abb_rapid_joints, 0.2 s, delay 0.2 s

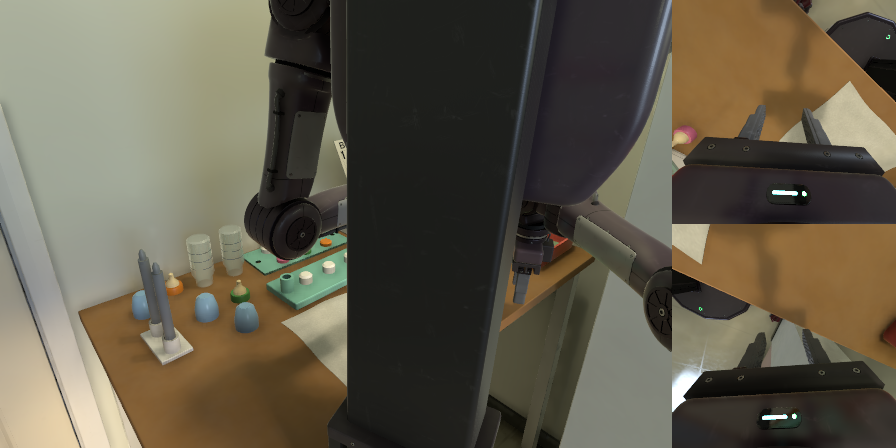R joints -6 7 -30 102 -20 -89 -50, 367 -47 71, 8 0 -100, 98 18 7, 52. L joints -14 9 -18 108 -45 -87 -14, 337 99 69, 8 -1 -100, -98 -19 -8, 52. Torso joints 842. Base. Camera -460 -102 556, 79 45 -41, 49 -87 -1
T_ROB_R: MoveAbsJ [-6.2,6.6,-29.9,101.5,-19.7,-88.9,-50.3], vmax, fine, tool0;
T_ROB_R: g_MoveTo 52.2;
T_ROB_L: MoveAbsJ [-13.8,8.7,-18.3,108.0,-44.8,-86.6,-14.3], vmax, fine, tool0;
T_ROB_L: g_MoveTo 52.2;
Set_torso [841.7];
Set_base [0.0,0.0,0.0];

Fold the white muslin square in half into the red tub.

T_ROB_R: MoveAbsJ [-13.2,7.7,-27.8,105.3,-24.2,-89.1,-55.3], vmax, fine, tool0;
T_ROB_R: g_MoveTo 55.2;
T_ROB_L: MoveAbsJ [-20.7,14.2,-25.3,112.5,-38.8,-85.7,-4.3], vmax, fine, tool0;
T_ROB_L: g_MoveTo 55.2;
